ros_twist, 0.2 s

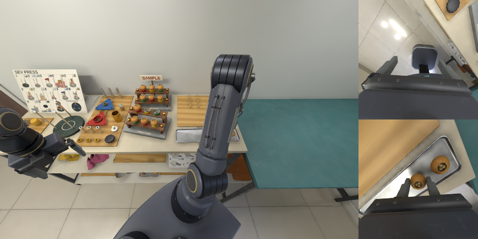R 190 -543 34, 0 1 -100, -96 -28 0, 43. L 420 147 250, 0 0 -100, 0 -100 0, 110. Base. Head -41 50. Camera 30 -53 687, 48 -42 -77, -66 -75 0

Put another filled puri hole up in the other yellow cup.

right_twist: {linear: {x: 0.128, y: 0.066, z: 0.118}, angular: {x: 0.01, y: 0.01, z: -0.04}}
right_gripper: {position: 0.042}
left_twist: {linear: {x: 0.000, y: 0.000, z: 0.000}, angular: {x: 0.00, y: 0.00, z: 0.00}}
left_gripper: {position: 0.110}
cmd_vel: {linear: {x: 0.000, y: 0.000}, angular: {z: 0.00}}
head: {pan: 0.00, tilt: 0.00}
